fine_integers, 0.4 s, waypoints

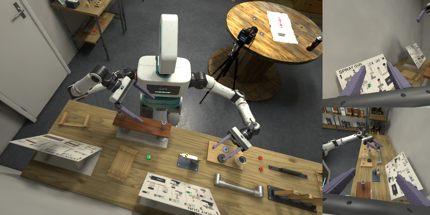R 366 -84 506, 28 77 -57, 94 -34 0, 128. L 517 312 335, 56 -82 -6, -82 -57 3, 65. Base. Camera 752 -31 1194, -50 2 -87, -3 100 5
36616,-8359,50574,-19605,-13789,-10231,12767,51730,31215,33534,16957,-8631,15785,6508,0,0,0

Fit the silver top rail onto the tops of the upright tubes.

36617,-8368,50575,-19593,-13789,-10224,12767,63587,36115,30955,20522,-3668,15538,6508,-26,2,-1
